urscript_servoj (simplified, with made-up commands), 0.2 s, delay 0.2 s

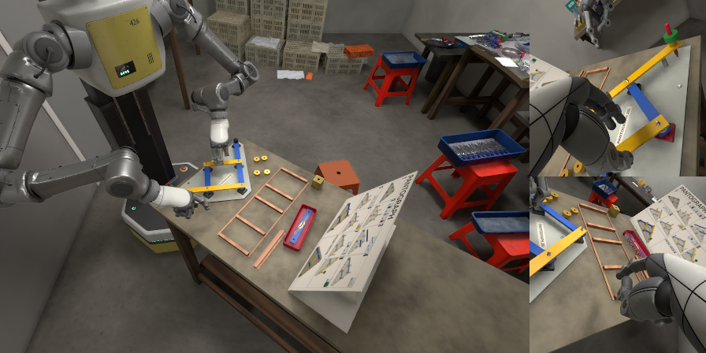R joints 24 58 -35 121 57 -61 8, 572 -252 107, 0 0 -100, 71 70 0, 0, tips 27 86 101, 31 118 131, 6 44 70, -11 41 63. L joints 29 35 -61 131 22 -76 35, 463 22 79, 2 1 -100, -67 74 -1, 39, tips 14 -23 134, 25 -78 135, 7 -78 135, -11 -43 71. Torso joints 723. Base. Camera 1032 -496 822, -37 55 -75, 81 58 3
right: servoj([0.4269, 1.0047, -0.6096, 2.1113, 0.9881, -1.0629, 0.1445])
right: rq_move(255)
right: set_thumb([0.027, 0.086, 0.101])
right: set_index([0.031, 0.118, 0.131])
right: set_middle([0.006, 0.044, 0.070])
right: set_ring([-0.011, 0.041, 0.063])
left: servoj([0.5138, 0.6073, -1.0648, 2.2925, 0.3754, -1.3288, 0.6113])
left: rq_move(158)
left: set_thumb([0.014, -0.023, 0.134])
left: set_index([0.025, -0.078, 0.135])
left: set_middle([0.007, -0.078, 0.135])
left: set_ring([-0.011, -0.043, 0.071])
set_torso([0.723])
set_base([0.000, 0.000, 0.0000])

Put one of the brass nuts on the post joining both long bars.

right: rq_move(254)
right: set_thumb([0.028, 0.085, 0.102])
right: set_middle([0.006, 0.044, 0.069])
right: set_ring([-0.011, 0.040, 0.064])
left: servoj([0.5289, 0.6077, -1.0559, 2.3081, 0.3948, -1.3522, 0.6178])
left: rq_move(159)
left: set_thumb([0.014, -0.023, 0.133])
left: set_index([0.025, -0.079, 0.136])
set_base([0.000, 0.000, 0.0001])
